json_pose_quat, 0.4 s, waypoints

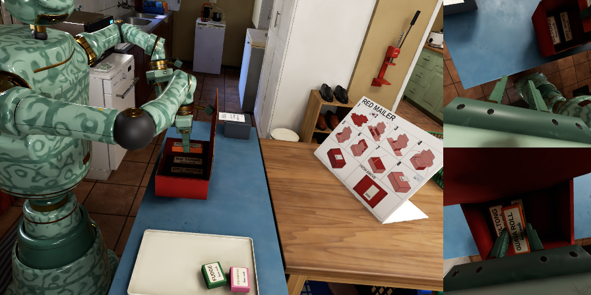R 483 4 114, 13 -2 -99, 2 -100 2, 34. L 373 272 158, 24 -25 -94, -51 -85 10, 40. Base. Camera 522 -878 628, 8 86 -50, 99 -2 12
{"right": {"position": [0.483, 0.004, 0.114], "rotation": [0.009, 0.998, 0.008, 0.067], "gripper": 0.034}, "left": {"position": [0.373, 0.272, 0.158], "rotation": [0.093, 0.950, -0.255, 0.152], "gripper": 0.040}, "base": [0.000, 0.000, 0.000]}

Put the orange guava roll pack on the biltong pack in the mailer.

{"right": {"position": [0.487, 0.059, 0.093], "rotation": [0.004, 0.997, 0.001, 0.073], "gripper": 0.000}}
